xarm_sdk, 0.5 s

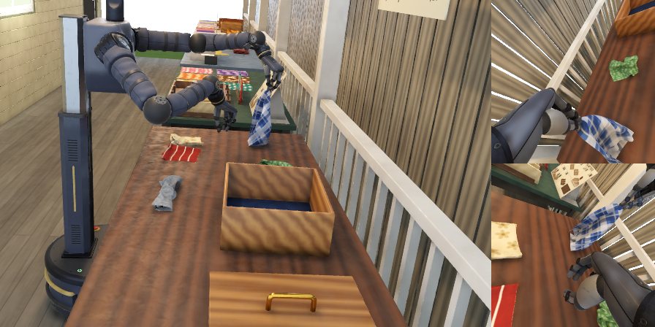R 494 -133 123, 0 0 -100, 70 72 0, 23, tips 15 28 124, 24 66 125, 7 66 125, -10 40 66, -22 39 59. L 712 40 270, 0 0 -100, -74 68 0, 0, tips 13 -35 127, 22 -46 124, 5 -48 126, -10 -43 56, -22 -42 51. Base. Camera 325 -2143 686, 13 93 -33, 99 -11 8
right.set_servo_cartesian([494.3, -133.0, 122.8, 179.9, 0.1, 135.7])
right.set_gripper_position(206)
right.move_thumb(15.3, 27.8, 124.0)
right.move_index(23.8, 66.2, 125.3)
right.move_middle(6.5, 65.9, 125.1)
right.move_ring(-9.8, 40.2, 66.1)
right.move_little(-21.6, 38.9, 59.4)
left.set_servo_cartesian([711.6, 40.0, 269.6, -180.0, -0.1, -132.6])
left.set_gripper_position(0)
left.move_thumb(12.8, -35.0, 126.8)
left.move_index(22.1, -46.4, 124.2)
left.move_middle(4.6, -48.2, 126.4)
left.move_ring(-9.7, -42.6, 55.9)
left.move_little(-22.0, -41.7, 50.7)
base.move(0.0, 0.0, 0.0)

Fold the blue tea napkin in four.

right.set_servo_cartesian([494.4, -132.8, 123.1, 179.9, 0.1, 135.7])
right.set_gripper_position(207)
right.move_thumb(15.2, 27.6, 124.0)
right.move_index(23.7, 65.8, 125.4)
right.move_middle(6.6, 65.8, 125.0)
right.move_ring(-9.9, 40.2, 65.6)
right.move_little(-20.9, 38.8, 59.0)
left.set_servo_cartesian([701.5, 49.9, 323.8, -179.9, -0.1, -127.1])
left.move_thumb(17.0, -64.7, 116.8)
left.move_index(20.5, -40.0, 120.9)
left.move_middle(4.6, -37.7, 120.3)
left.move_ring(-9.8, -42.2, 56.1)
left.move_little(-21.6, -41.6, 50.9)
base.move(-0.1, 0.0, 0.0)
